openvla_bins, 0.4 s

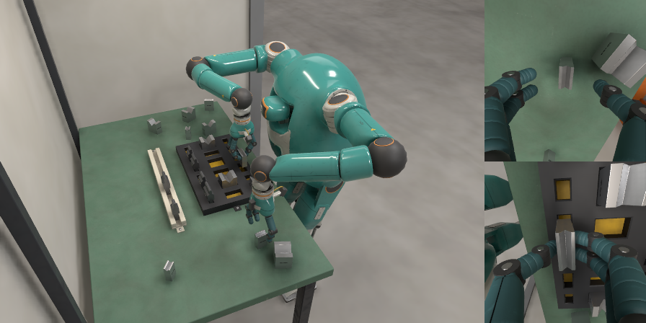R 0 -28 1375, 1 78 62, -93 23 -29, 13, tips 0 -15 145, 12 16 146, -12 16 146. L 58 202 1106, 1 78 62, 50 54 -68, 70, tips 0 44 145, 12 -43 146, -12 -43 147. Base. Camera 926, -1 -78 -62

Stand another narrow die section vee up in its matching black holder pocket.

128 145 142 123 124 133 0 128 128 128 128 128 128 128 128 128 128 141 137 126 130 128 71 128 112 128 128 143 128 128 143 128 128 128 128
